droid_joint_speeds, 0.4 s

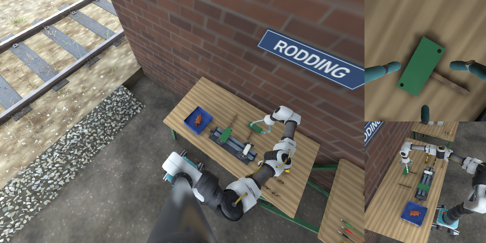R joints 76 27 -78 31 -102 82 4, 719 -297 76, 0 0 -100, -100 0 0, 98, tips 0 -55 200, 48 27 200, -48 28 199. Torso joints 470. Base. Camera 25 26 1120, 28 22 -93, 61 -79 -1

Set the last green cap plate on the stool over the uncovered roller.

[-0.13, -0.18, 0.01, -0.38, 0.01, -0.19, -0.22, 0.47, 0.000, 0.008, 0.000, -0.006, -0.003, 0.000, 0.006, -0.003, 0.000, 0.000, 0.000, 0.000, 0.000]
